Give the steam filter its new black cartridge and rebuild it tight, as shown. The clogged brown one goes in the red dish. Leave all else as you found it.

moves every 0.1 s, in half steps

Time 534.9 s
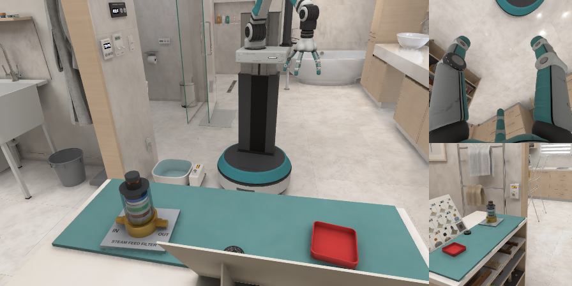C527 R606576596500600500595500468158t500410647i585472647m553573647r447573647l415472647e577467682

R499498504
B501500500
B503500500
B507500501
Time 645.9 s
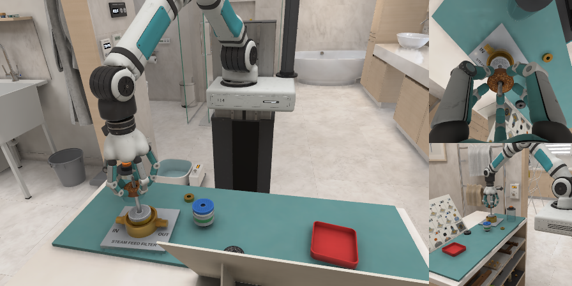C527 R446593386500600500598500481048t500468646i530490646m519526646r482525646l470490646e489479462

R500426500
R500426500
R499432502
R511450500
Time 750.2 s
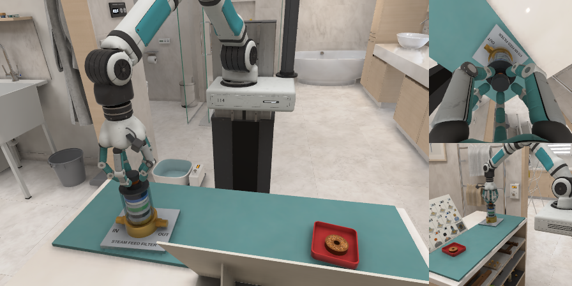C527 R446587385500600500403500524045t500470646i529491646m518524647r482525646l471491646e490477464

R499498502500400500500
R499498502500400500500
R499498502500400500500
R501498503500400500500
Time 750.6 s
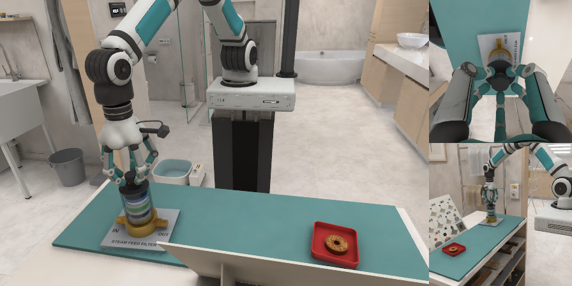C527 R446586385499600500414500450045t500470646i529491646m518525647r482525647l471491646e490477464

R501498503500398500500
R499498502500398500500
R499498502500400500500
R499498502500400500500
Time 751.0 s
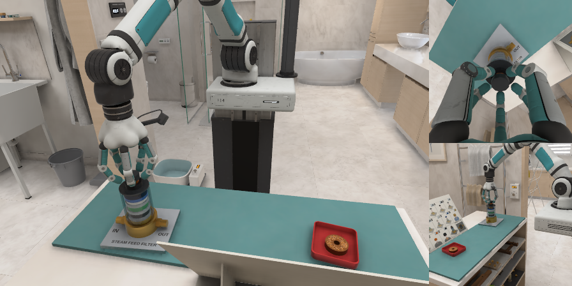C527 R446587385500600500474500403045t500470646i529491646m518525647r482525647l471491646e490476465

R499498502500400500500
R501498503500400500500
R501498503500400500500
R499498502500400500500
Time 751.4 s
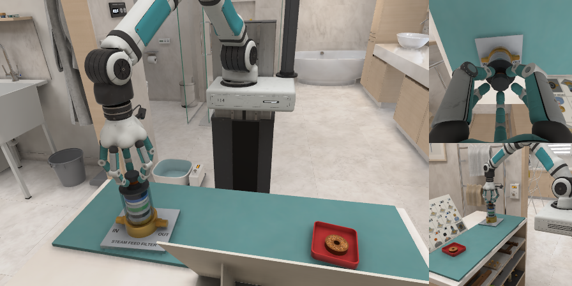C527 R446586385500600500549500413045t500470646i529491646m518525647r482525647l471491646e490476465

R499498502500400500500
R501498503500400500500
R501498503500400500500
R501498503500398500500
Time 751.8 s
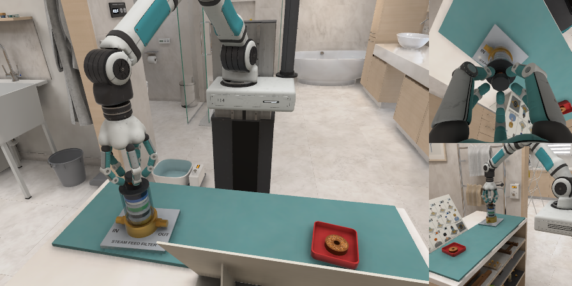C527 R446586385500600500596500472045t500470646i529491646m518525647r482525647l471491646e490477464

R499498504500398500500
R499498502500400500500
R499498502500400500500
R501498503500406500500
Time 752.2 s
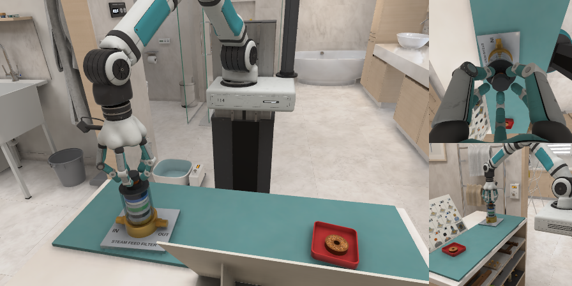C527 R446586385500600501588499547045t500470646i529491646m518525647r482525647l471491646e490477464

R501498503498444499500
R501498503498482499500
hold
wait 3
R499500502
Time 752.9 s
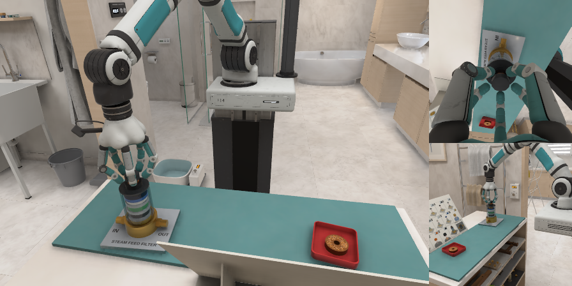C527 R446586385501600500579500561045t500470646i529491646m518525647r482525647l471491646e490477464

hold
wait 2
Rt500503500i497501500m498497500r502497500l503501500
R501500503500502500500t500506500i496501500m497496500r503496500l505501500
Rt500504500i496501500m497495500
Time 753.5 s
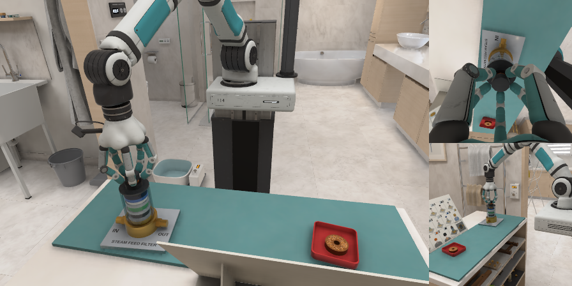C527 R446587385501600500580499560038t500474646i526492646m516522647r484522647l474492647e490477464

R501498503500502500500t500504500i496501500m497495500r503496500l505501500
Rt500504500i496501500m497496500r503496500l505502500
R499498502499502502500t500500501i496501500m499499499r503496500
Rt500503499i496501498m496495497r503497498l504502498
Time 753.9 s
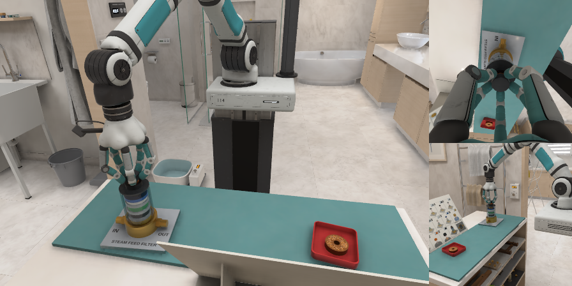C527 R446587385500600500581500559033t500475647i524492647m515520647r486519647l477493647e490477464

R499498502500510500500t500508496i489504494m492488493r507491494l512503494
R499498502500546500500t500511494i486505492m490486491r508488492l515504491
R499498502500584500500m490487492l514504492
R499496502500600500500t500510495m489486492l515503492
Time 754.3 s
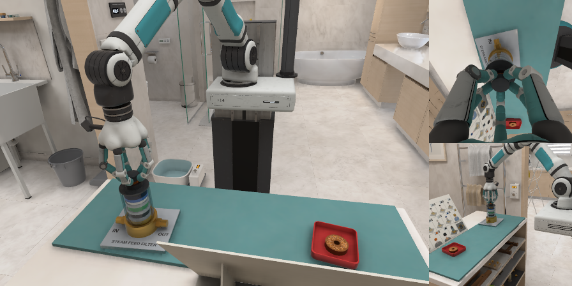C527 R446587385500600500598500519030t500477646i522492646m514519646r487518646l478494646e490477464

R499496502500602500500t500512494i484506491m488484490r509486491l517504491
R501496503500602500500t500514493i482507490m487482488r511484490l519505489
R501496503500604500500
R499496502500604500500l520504489
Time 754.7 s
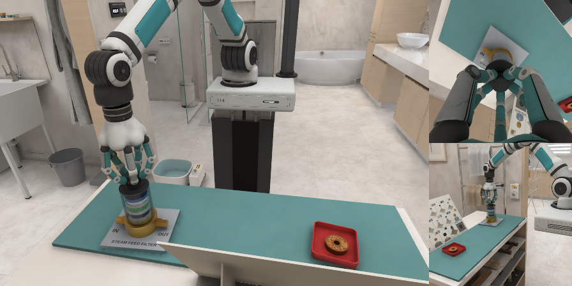C527 R446587385500600500582500443029t500477646i522492646m514518646r487518646l478494646e490477464

R501496504500604500500m487483489r510485490
R501496504500604500500
R501496503500602500500
R501496503500602500500
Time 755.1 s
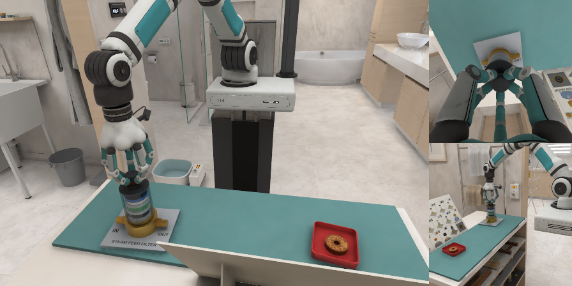C527 R446587385500600500517500401029t500477646i522493646m514518646r487518646l479493646e490477464

R501496503500604500500
R501496503500604500500
R501496503500602500500
R501496503500602500500
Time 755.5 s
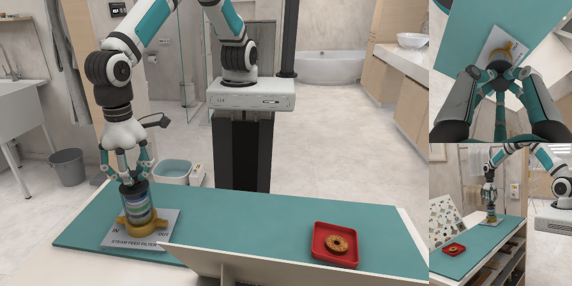C527 R445587385500600500442500419029t500477646i522493646m514518646r487518646l479493646e490477464

R501496503500604500500
R501496503500604500500
R501496503500602500500
R501496503500602500500
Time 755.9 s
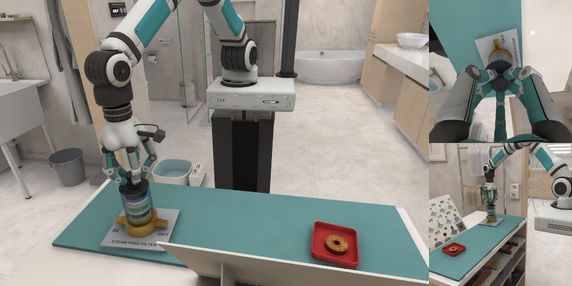C527 R445587385500600500401500485029t500477646i522493646m514518646r487518646l479493646e490477464

R501496503500604500500
R501496503500604500500
R502496501500604500500
R502496501499604502500
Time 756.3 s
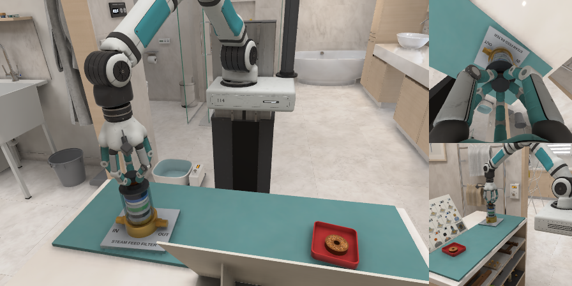C527 R446587385500600500420500560029t500477646i522493646m514518646r487518646l479493646e490477464

R502496501499602502500
R502496501500602500500i483508490l520503489
R499496502500604500500
R499496502500602500500
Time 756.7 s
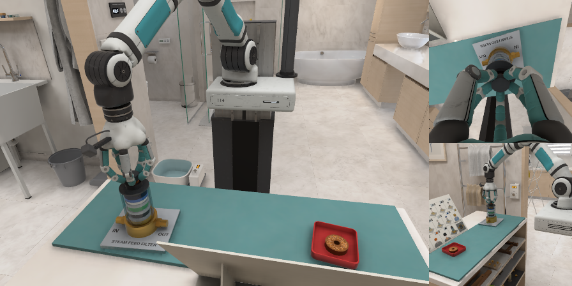C527 R446587385500600500487500599030t500477646i522493646m513519646r487518646l479493646e490477464

R499496502500572500500
hold
R499496502500506500500t500511495i487506493m490486492r508489493l516502492
Rt500510495i489505494m491488493r507491494l514501493
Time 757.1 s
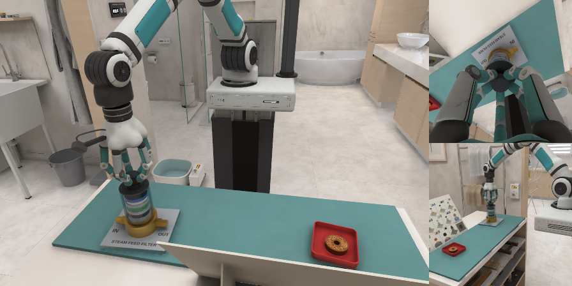C527 R446587385500600501510499600030t500477646i522493646m514519646r486518646l478493646e490477464

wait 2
R501496503r508490494l515502493
Rt500506497i492503496m494492495r505493496l510501495
R501496503500498500500t500502499i498501499m499498499r501498499l502500499
Rt500499500i501500500m500501500r500501500l499500500
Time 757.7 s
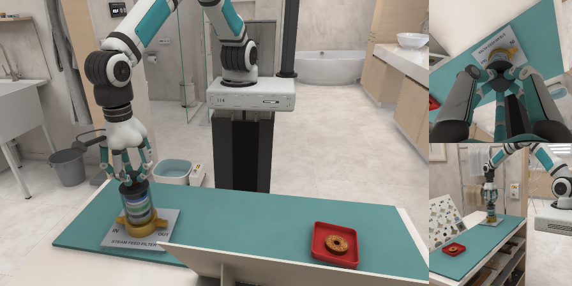C527 R446587385500600501509499600032t500476646i523493646m514520647r486519646l477492646e490477464

R499496502500498500500r500501500
Rt500499500m500501500r500501500
R501498503498498499500i501500500m501500500r500501500l499499500
R501498503498484499500t500496500i503499500m503502500r498503500l497498500
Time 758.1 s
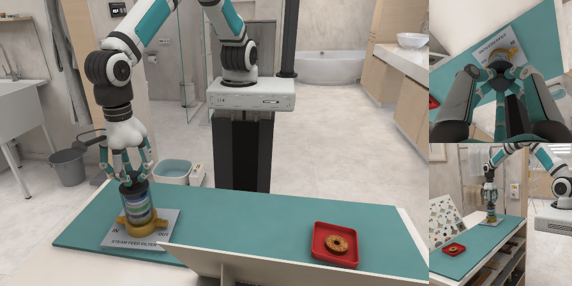C527 R446587385500600500506500600035t500474646i524493646m515521647r485520646l476492646e490477464

R499498502500446500500t500495500i506498500m504505500r497504500l495498500
R499498502500412500500i505498500m503504500
R501498503500398500500i503499500
R501498503500396500500l498500500
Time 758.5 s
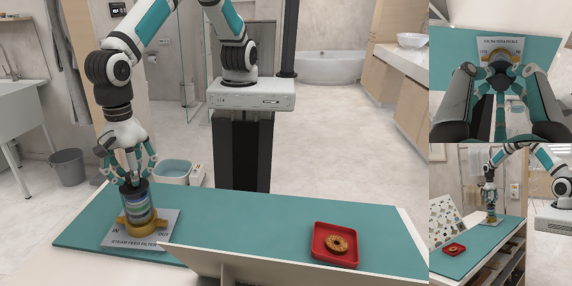C527 R446587385500600500443500582045t500469646i529491646m518525647r482524646l472490646e490477464

R501498503500396500500r499501500
R499498502500396500500
R499498502500396500500
R499498502500398500500
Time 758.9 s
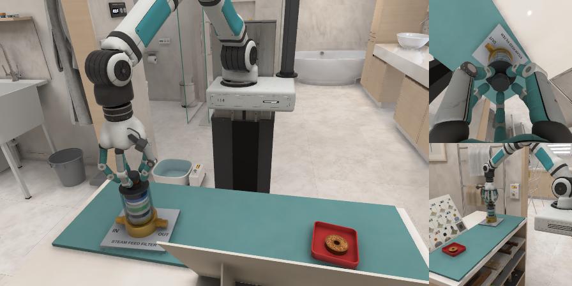C527 R446587385500600500401500516046t500469646i529491646m518525647r482525646l471490646e490477464

R501498503500398500500
R501498503500396500500
R499498502500396500500
R499498502500396500500
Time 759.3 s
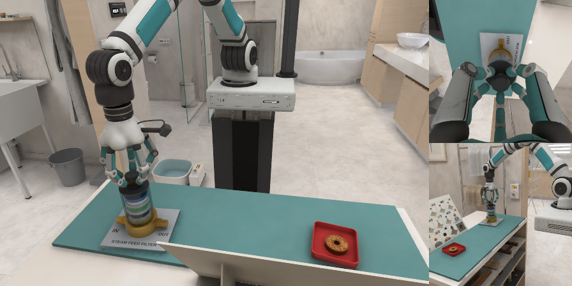C527 R446587385499600500420500441046t500469646i529491646m518525647r482525646l471490646e490477464

R499498502500396500500
R499498502501398498500
R499498502501398498500
R501500503500396500500
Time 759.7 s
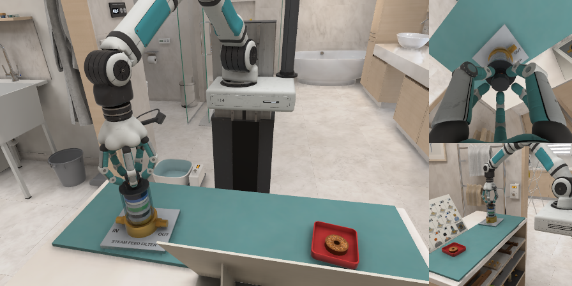C527 R446587385500600500486500401046t500469646i529491646m518525647r482525646l471490646e490477464

R501498503500396500500
R501498503500396500500
R499498502500398500500
R499498502500398500500
